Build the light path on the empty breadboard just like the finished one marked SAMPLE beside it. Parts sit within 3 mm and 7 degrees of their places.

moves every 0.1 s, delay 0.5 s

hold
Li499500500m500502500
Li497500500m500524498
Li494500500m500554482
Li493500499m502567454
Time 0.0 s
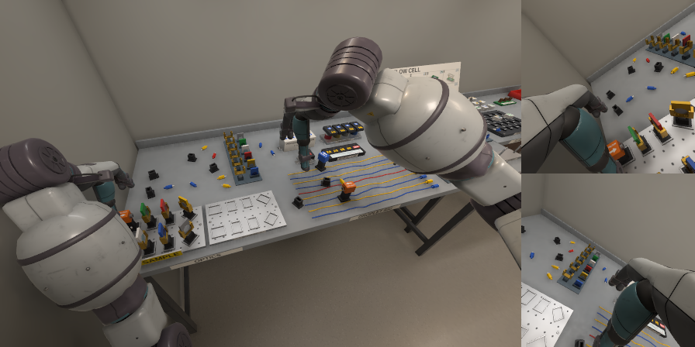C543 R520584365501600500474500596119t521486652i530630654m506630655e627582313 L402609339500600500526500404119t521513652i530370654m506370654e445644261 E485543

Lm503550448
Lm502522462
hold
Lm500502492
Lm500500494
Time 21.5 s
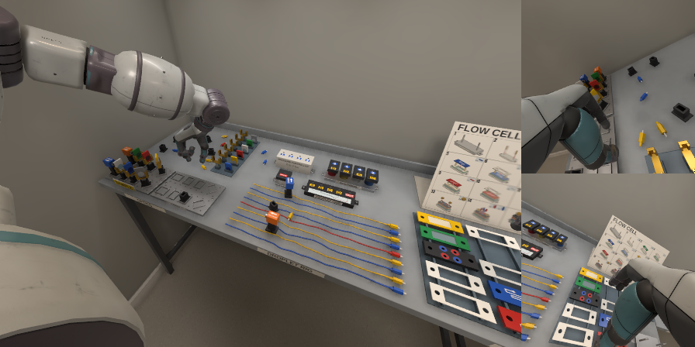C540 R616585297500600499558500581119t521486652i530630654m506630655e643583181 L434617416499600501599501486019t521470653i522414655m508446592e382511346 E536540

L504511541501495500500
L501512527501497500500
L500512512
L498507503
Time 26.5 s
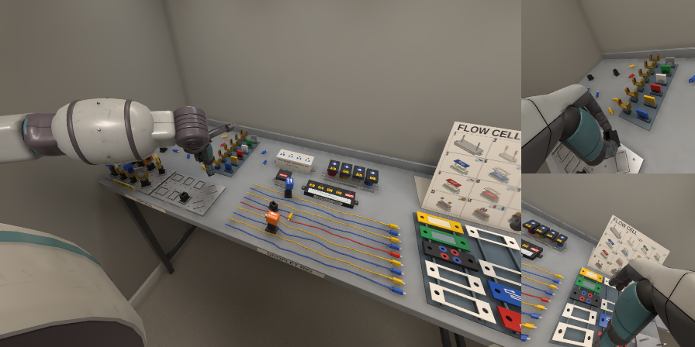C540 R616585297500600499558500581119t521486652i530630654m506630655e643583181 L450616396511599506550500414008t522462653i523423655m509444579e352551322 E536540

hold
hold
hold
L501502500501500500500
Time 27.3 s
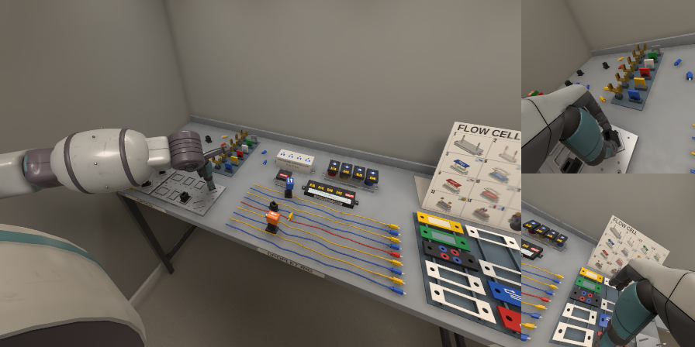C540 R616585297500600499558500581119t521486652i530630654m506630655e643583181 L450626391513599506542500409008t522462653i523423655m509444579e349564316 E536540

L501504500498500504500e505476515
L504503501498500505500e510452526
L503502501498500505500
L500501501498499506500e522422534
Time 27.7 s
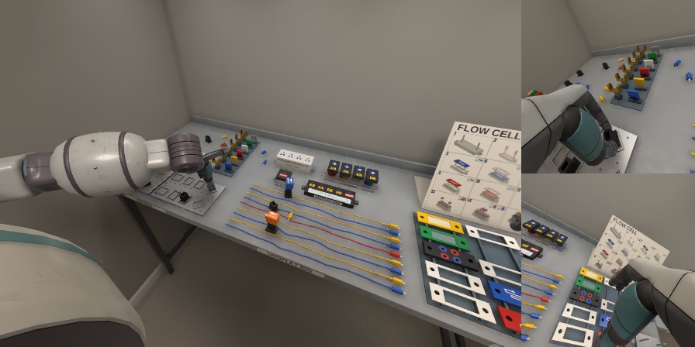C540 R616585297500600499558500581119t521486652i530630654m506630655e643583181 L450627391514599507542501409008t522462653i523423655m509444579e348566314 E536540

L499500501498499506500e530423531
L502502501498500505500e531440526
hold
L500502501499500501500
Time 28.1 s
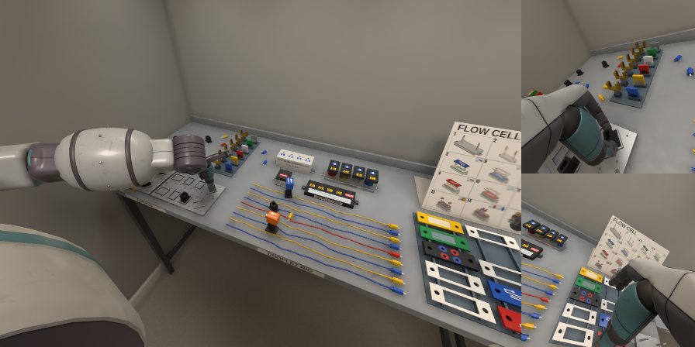C540 R616585297500600499558500581119t521486652i530630654m506630655e643583181 L451629391510599506542501409008t522462653i523423655m509444579e351556321 E536540

L499501500499500500500
hold
hold
Lt500495499i501505499
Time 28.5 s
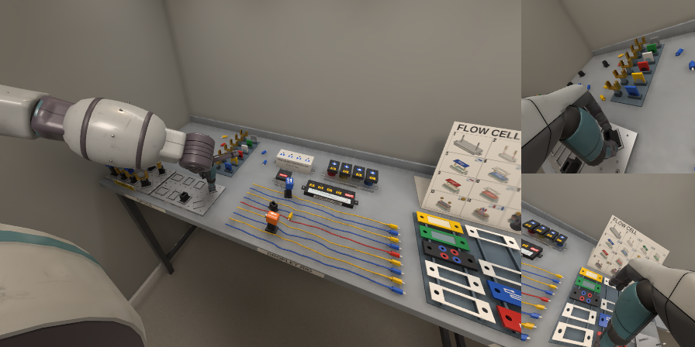C540 R616585297500600499558500581119t521486652i530630654m506630655e643583181 L451629391502600504542502409009t522463653i524423655m509444579e361526333 E536540

Lt500499500i500501500
Lt500501500i500499500
hold
Lt500501500i500499500
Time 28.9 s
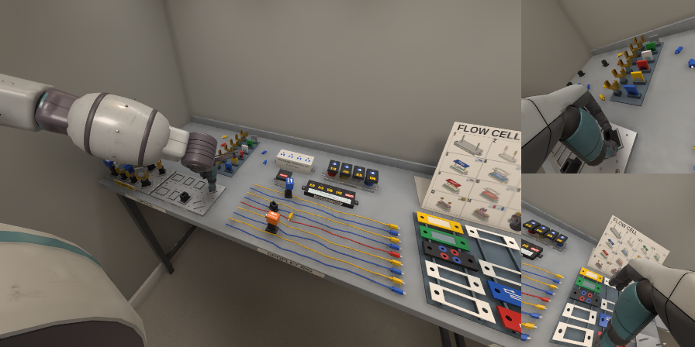C540 R616585297500600499558500581119t521486652i530630654m506630655e643583181 L451630391501600502542502409009t522462653i524423655m509444579e363524334 E536540

Lt500501500i500499500
Lt500502500i499498500
hold
Lt500501500m500500501
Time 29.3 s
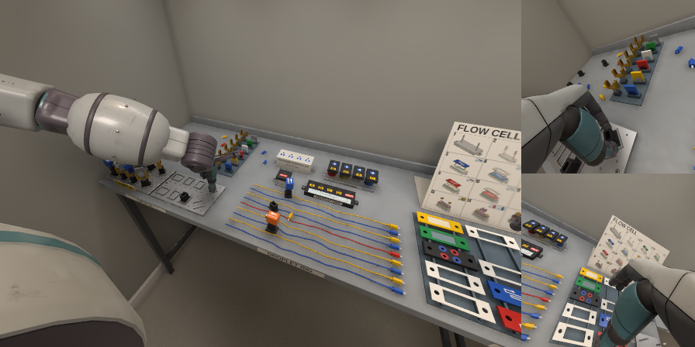C540 R616585297500600499558500581119t521486652i530630654m506630655e643583181 L451630391501600502542502409011t522464653i523422655m509444579e363524334 E536540

Li500499500m500502505
L500498500t500501500i500497500m500504507
L500492500t500503500i500496500m500501506
L499486501t500502500i500497500m500500503
L497482503500501500500t500503500i499497500m500500503e483525486
L495481505m500500503e476549480
L494482506500502500500e476570477
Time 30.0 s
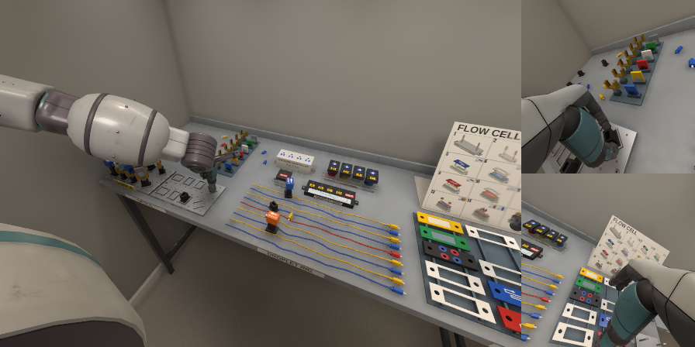C540 R616585297500600499558500581119t521486652i530630654m506630655e643583181 L451630391501600502542502409014t522466653i523419655m509444580e363524334 E536540

L491487510500502500500m500500503
L487493512500503500500m500500503
L485495513500503500500
L485494513500503501500m500499502
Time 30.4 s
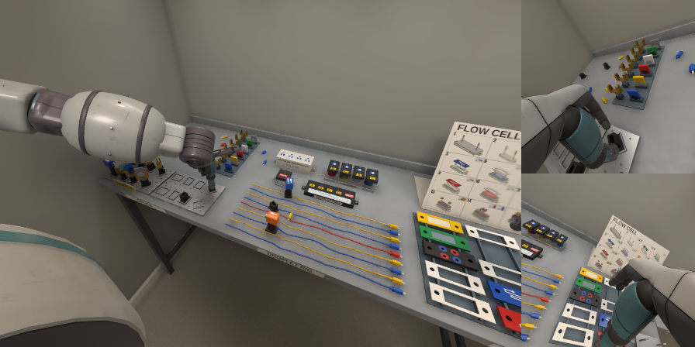C540 R616585297500600500558500581119t521486652i530630654m506630655e643583181 L450624392501600503542502409017t521468653i523415655m509446586e359528331 E536540

L482493517500504501500m500499502
L473493526500505500500
L464494533500507500500
L461496537501508500500
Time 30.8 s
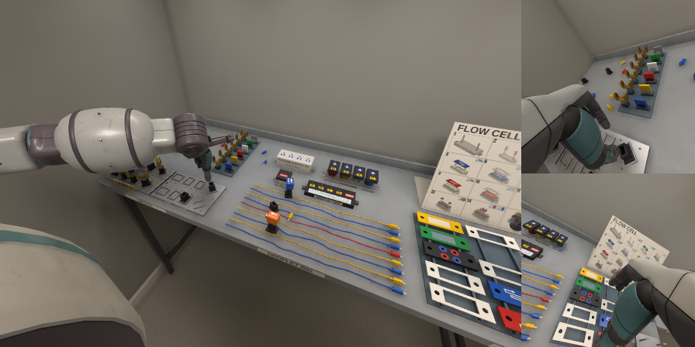C540 R616585297500600500558500581119t521486652i530630654m506630655e643583181 L447618396502600502539501408019t521470653i522414655m509447590e351557321 E536540

L462497537501508500500
L462498537501508501500e497505493
L462498537501508501500e497499496
L462499537500508500500
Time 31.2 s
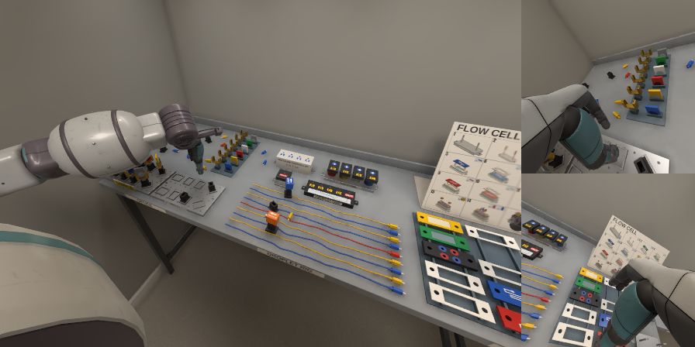C540 R616585297500600500558500581119t521486652i530630654m506630655e643583181 L438615404501600501533501406019t521470653i522414655m509446592e349568315 E536540

L463500537500508500500
L463501537501508500500
L462502536501508500500
L462503536501508501500
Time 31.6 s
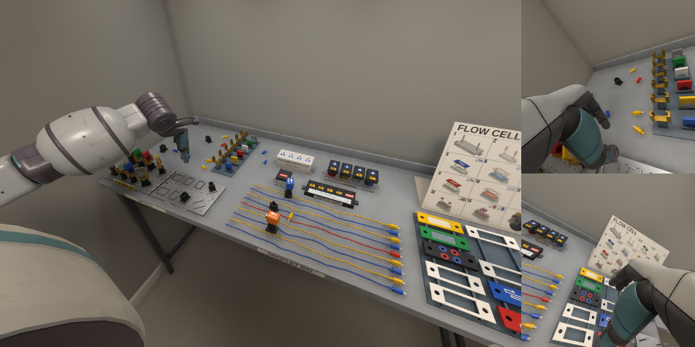C540 R616585297500600500558500581119t521486652i530630654m506630655e643583181 L422614419501600501522501402019t521470653i522414655m509446593e347574309 E536540

L463503537501508501500e503480513
L464506537501508500500e505474518
L466509535501507500500e506471518
L470512530501506500500e507468518
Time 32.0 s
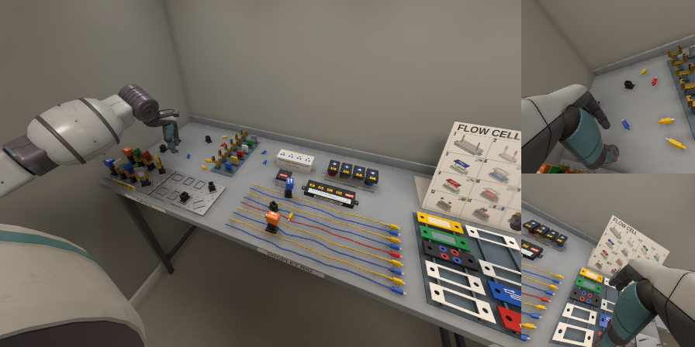C540 R616585297500600500558500581119t521486652i530630654m506630655e643583181 L406614435501600500510500400019t521470653i522414655m509446593e347572310 E536540

L475515525501505501500e509457520
L484513516501503501500e508458516
L492511507e506470510
L498509502
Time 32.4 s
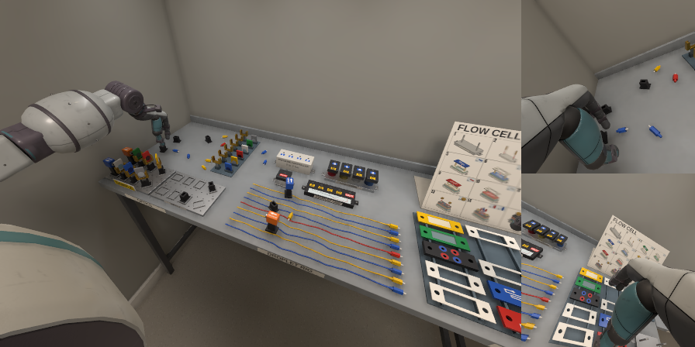C540 R616585297500600500558500581119t521486652i530630654m506630655e643583181 L390616450500600499498499400019t521470653i522414655m509446593e349564316 E536540

hold
hold
hold
L500500500
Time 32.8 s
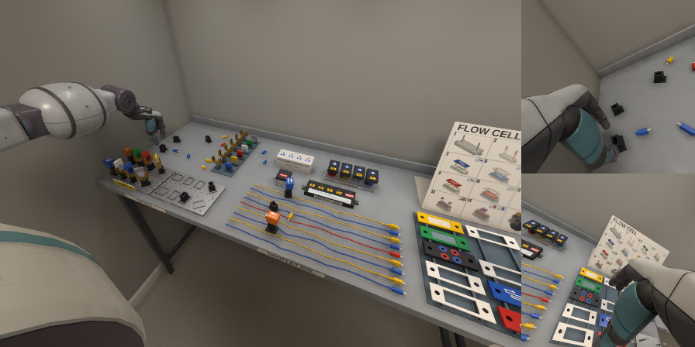C540 R616585297500600499558500581119t521486652i530630654m506630655e643583181 L380621460499600500490500400019t521470653i522414655m509446593e353547324 E536540

L500501500
L501505500500502500500
L501509501500503500500
L500513501
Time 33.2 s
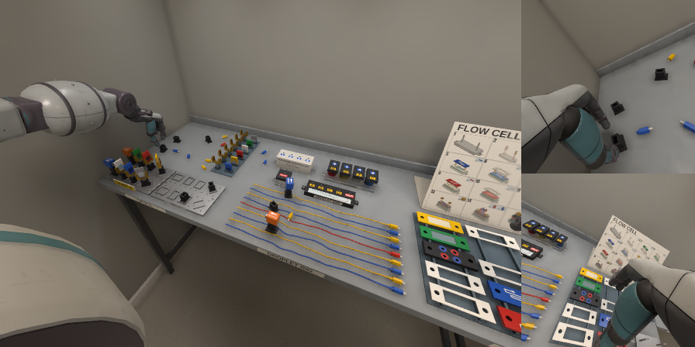C540 R616585297500600499558500581119t521486652i530630654m506630655e643583181 L379623461499600500490500400019t521470653i522414655m509446593e354543326 E536540

L500516501500501500500t500499500i500503500
L500514500t500496500i501506500
L500509500i501506500
L499505500t500496500i501506500
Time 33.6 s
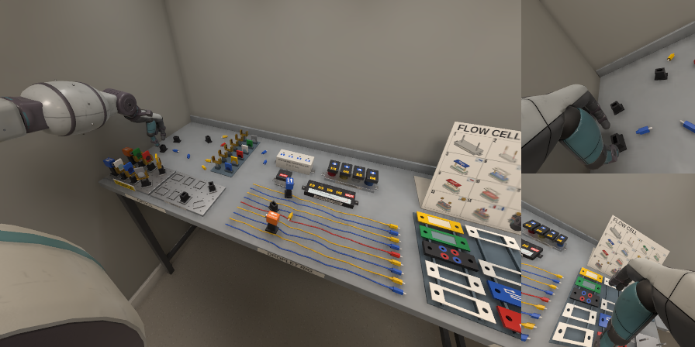C540 R616585297500600499558500581119t521486652i530630654m506630655e643583181 L379624461499600500489500401019t521470653i522414655m509446593e354542326 E536540

Lt500497500i501506500
Lt500497500i501506500
Lt500497500i501506500
L500498500t500498500i500503499
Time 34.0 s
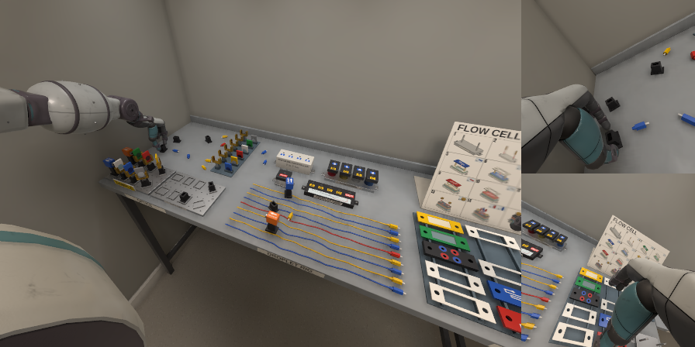C540 R616585297500600499558500581119t521486652i530630654m506630655e643583181 L379630461499600500487500401017t521469653i523416655m509446593e357536330 E536540

L500493500t500494499i500506498m500500497
L501486499t501491498i501508497m500501496
L503477497500501499500
L505469495t501489497i502510497m500500496e483542481
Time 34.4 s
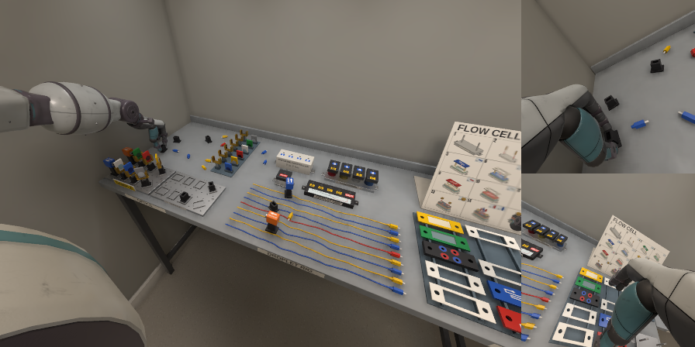C540 R616585297500600499558500581119t521486652i530630654m506630655e643583181 L379631461499600500487500401010t522465653i524423655m509446593e358536331 E536540

L509463491500501499500m500500496e486548480
L512459484500502499500m500500496e489547479
L519459476499503499500m500500496e492541480
L525465468499503498500e493534481
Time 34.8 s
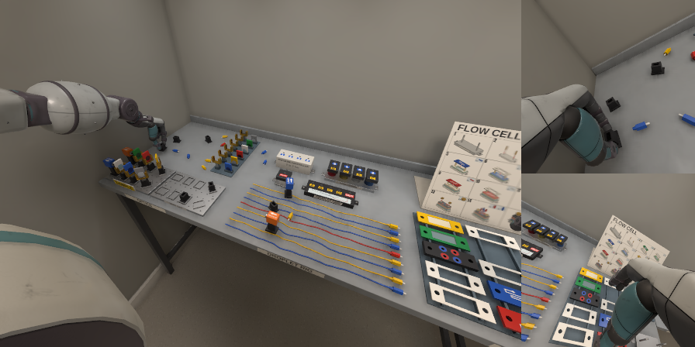C540 R616585297500600499558500581119t521486652i530630654m506630655e643583181 L379628461499600500487500401009t521465653i524425655m509446590e356537329 E536540

L529473463499504498500m500500496
L531483459498505498500
L533490458498505497500m500499497
L534496458498505497500
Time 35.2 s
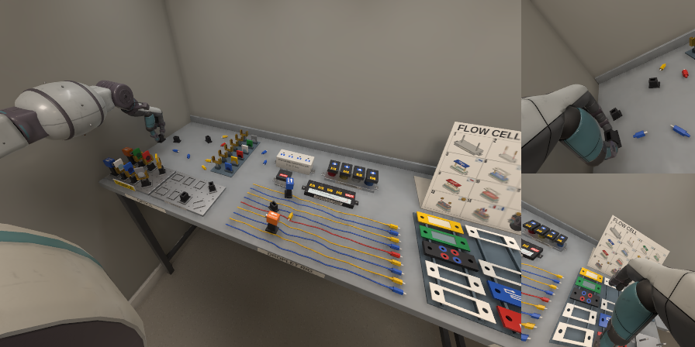C540 R616585297500600499558500581119t521486652i530630654m506630655e643583181 L383613457501600501485501401008t521464653i524424655m509446586e351556320 E536540

L534501457498505497500
L535504457498505497500m500499499
L534509457497505497500e497519481
L533514458497505496500e497517480
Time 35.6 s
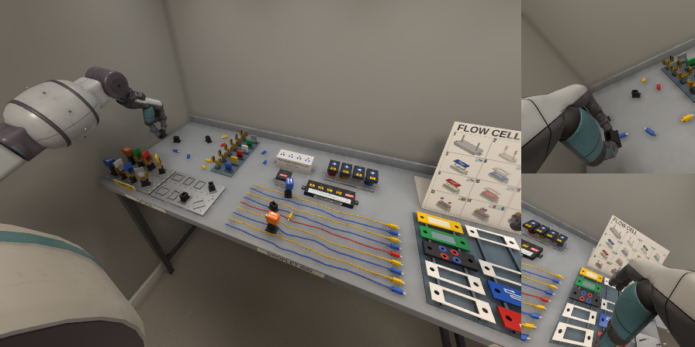C540 R616585297500600499558500581119t521486652i530630654m506630655e643583181 L394602442504600500480501402008t521464653i524424655m509446581e348571312 E536540

L531523461498505497500
L529531465498505497500
L523540472
L515543482498502498500
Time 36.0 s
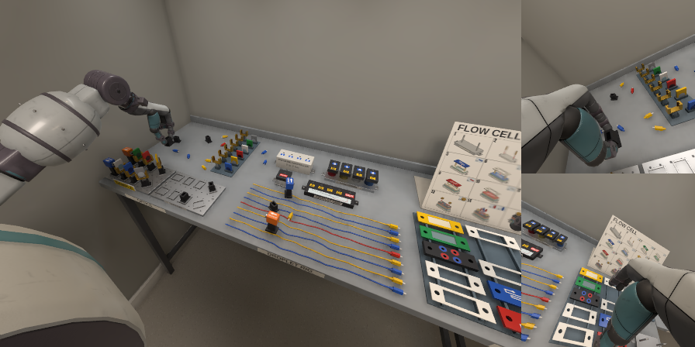C540 R616585297500600499558500581119t521486652i530630654m506630655e643583181 L408601424507600499474501403009t521464653i524424655m509445580e347582303 E536540

L508538490
L503527495
L501515498
L501506500500501500500
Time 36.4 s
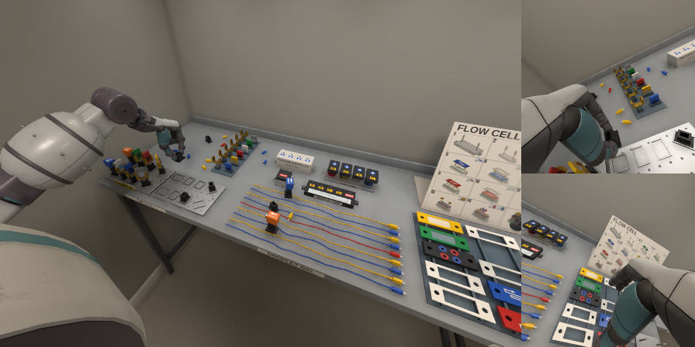C540 R616585297500600499558500581119t521486652i530630654m506630655e643583181 L421610408511599497468500405009t521464653i524424655m509444579e346591294 E536540

L500501500
hold
hold
L499501501500498499500t502490498
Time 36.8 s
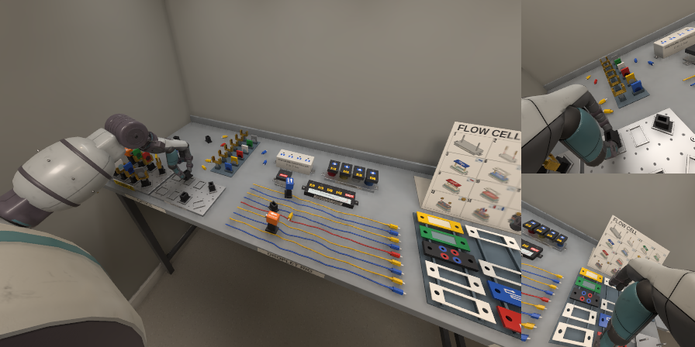C540 R616585297500600499558500581119t521486652i530630654m506630655e643583181 L425625403512599495466499406009t521464653i524424655m509444579e347597288 E536540

L498502501500497499500
L499502501499498500500
L499501501
L500502501500499500500
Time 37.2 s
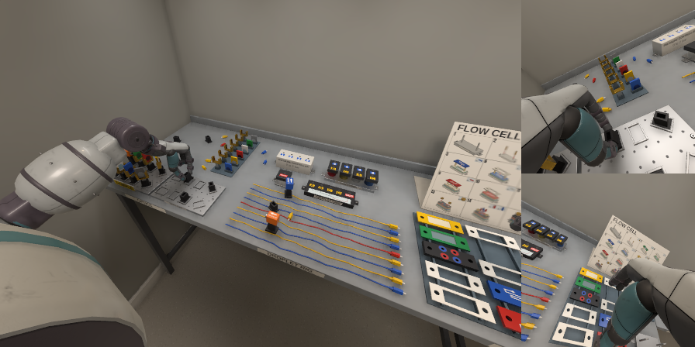C540 R616585297500600499558500581119t521486652i530630654m506630655e643583181 L425626403512599495465499406009t521464653i524424655m509444579e347597288 E536540

L500504500
L500504500501500502500
L500503500502500504500
L503503498504500508500
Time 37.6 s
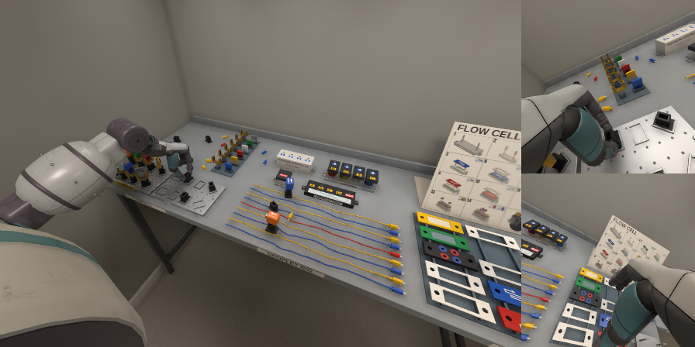C540 R616585297500600499558500581119t521486652i530630654m506630655e643583181 L425627403513599494468499405009t522464653i524425655m509444579e347598288 E536540

L505503497505500511500
L504502498503500508500
L501501500
hold
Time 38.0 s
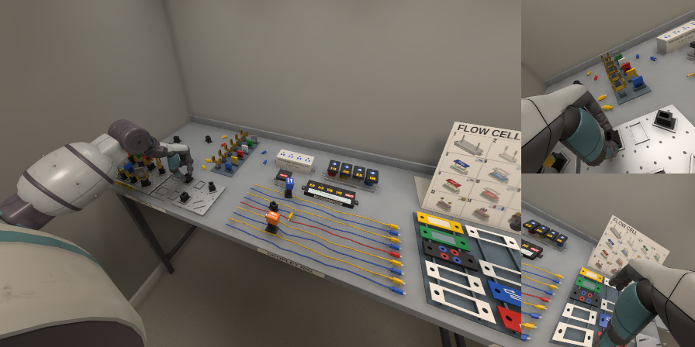C540 R616585297500600499558500581119t521486652i530630654m506630655e643583181 L425628403512599495469499405009t522464653i524425655m509444579e347598288 E536540

hold
Lt501493498i500507498
Lt500498499i500502499
Lt500501500i500499500
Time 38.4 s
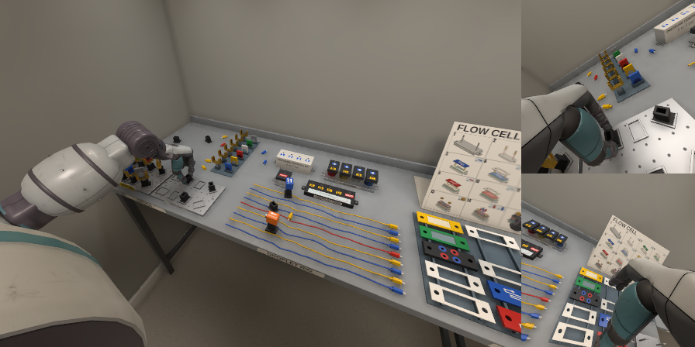C540 R616585297500600499558500581119t521486652i530630654m506630655e643583181 L425629403500600500469500405009t522464653i524424655m509444579e346596289 E536540

hold
Lt500501500i500499500
Lt500501500
Lt500503500i500497500
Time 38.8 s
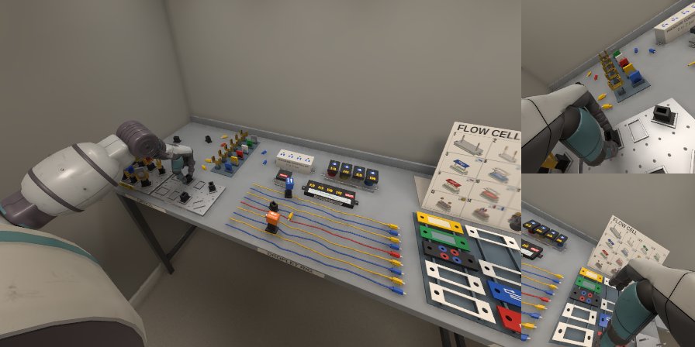C540 R616585297500600499558500581119t521486652i530630654m506630655e643583181 L425629403500600500469500405009t522464653i524424655m509444579e346595290 E536540

hold
Lm500500501
Lt500499500i499497500m500501506
L500499500t500499500i499497500m500502509
L500494500t500501500i499496500m500502509
L500486501t500501500i500498500m500502505
L500477506500498500500t499503500i499497500m500501504
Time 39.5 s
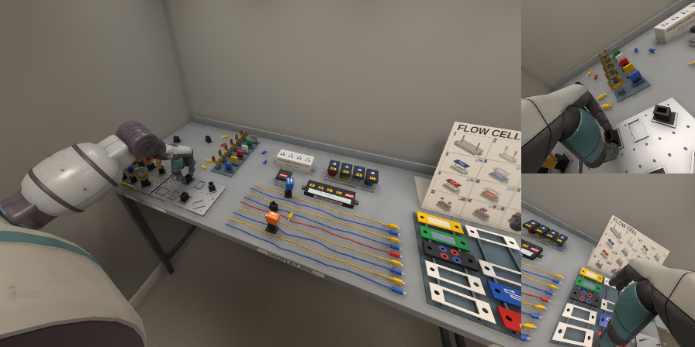C540 R616585297500600499558500581119t521486652i530630654m506630655e643583181 L425630403500600500469500405015t522468653i524420655m509444579e346596289 E536540

L501471513500494500500t500502500m499500503
L501474529500488500500e503476532
L502481543500483500500m500499502e505466542
L503488551500480500500m500499501
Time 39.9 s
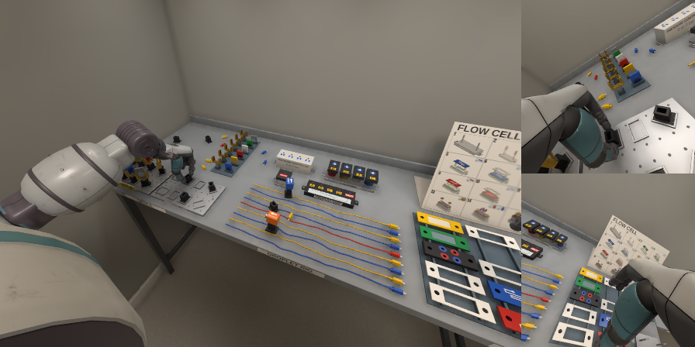C540 R616585297500600499558500581119t521486652i530630654m506630655e643583181 L425629403500600500469500405015t522467653i523417655m509446587e346595289 E536540

L503492551500479501500m500499501
L501496537501484501500
L500497522501491501500
L500500512501494500500
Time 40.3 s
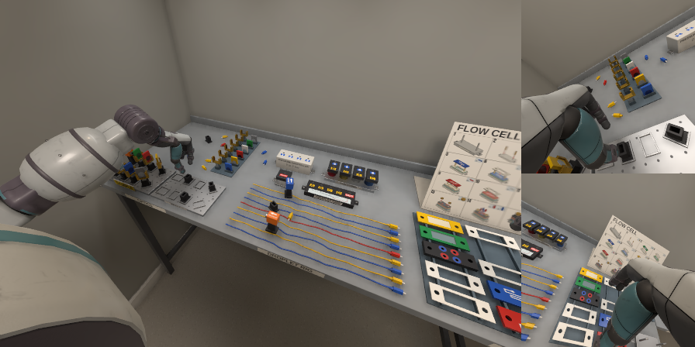C540 R616585297500600500558500581119t521486652i530630654m506630655e643583181 L426618409501600500478500403019t521470653i522414655m508447592e347590298 E536540

L500498512501495500500
L501501512501495500500
L501500513500495500500e503475511
L500500513500495500500e505482511
